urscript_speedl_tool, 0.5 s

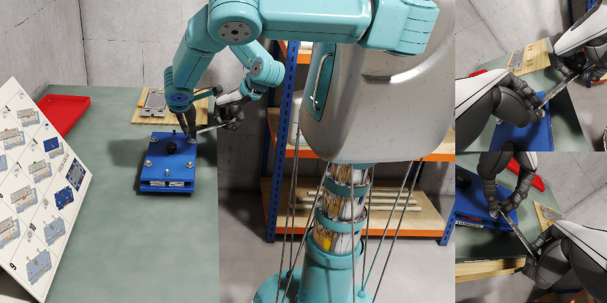R 26 569 1145, 0 100 0, -78 0 62, 0, tips 17 40 106, 20 50 107, 7 45 63. L -71 549 1084, 25 96 12, 40 1 -92, 13, tips 15 -35 123, 23 -61 125, 6 -63 125. Base. Camera 635, 2 49 87, 100 -5 0

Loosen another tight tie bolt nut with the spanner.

speedl(in_tool([0.002, -0.004, -0.004, 0.00, 0.00, 0.00]), a=5) # right
rq_move(255) # right
set_thumb([0.000, 0.000, 0.000]) # right
set_index([0.000, 0.000, 0.000]) # right
set_middle([0.000, 0.000, 0.000]) # right
speedl(in_tool([-0.001, 0.006, 0.008, 0.25, 0.07, 0.09]), a=5) # left
rq_move(255) # left
set_thumb([0.000, 0.012, 0.003]) # left
set_index([0.000, -0.004, 0.003]) # left
set_middle([0.001, -0.007, 0.003]) # left
set_base([0.000, 0.000, 0.000])
